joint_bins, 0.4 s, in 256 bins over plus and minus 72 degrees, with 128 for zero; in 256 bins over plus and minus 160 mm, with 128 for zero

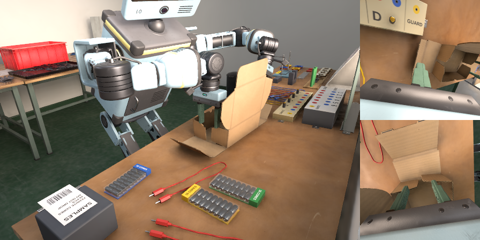R joints 124 26 -89 104 -89 92 -12, 484 -82 84, 1 -2 -100, -100 -1 0, 58. L joints 135 72 -102 114 -72 66 -138, 482 290 104, 12 -42 -90, 3 -91 42, 0. Torso joints 306. Base. Camera 978 -711 445, -65 64 -40, 71 70 -5

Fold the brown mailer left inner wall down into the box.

128 128 128 128 128 128 128 138 118 127 119 120 126 115 116 0 128 128 128 128
